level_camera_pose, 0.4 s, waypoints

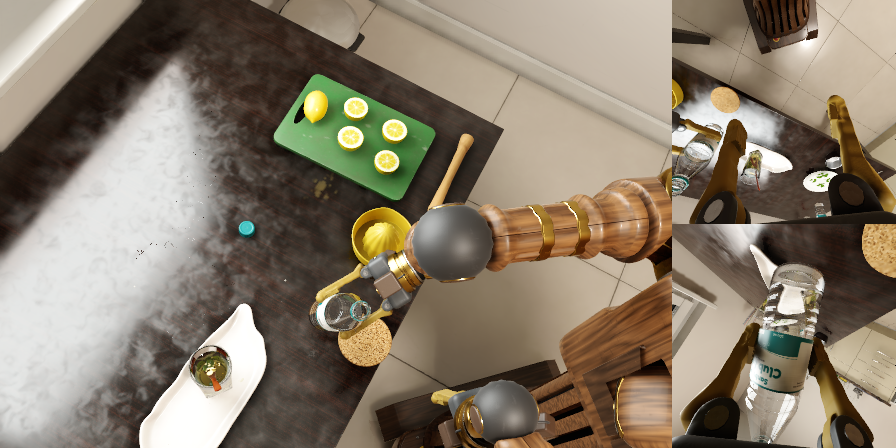R 105 1077 330, -79 45 -41, 58 32 -75, 57. L 261 957 119, 0 100 0, 28 0 -96, 100. Camera 1222, 9 91 41, 100 -10 0
R526769333421545459558532425057 L565739280500600500528500404100

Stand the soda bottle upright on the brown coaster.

R542777330432548445564502423053
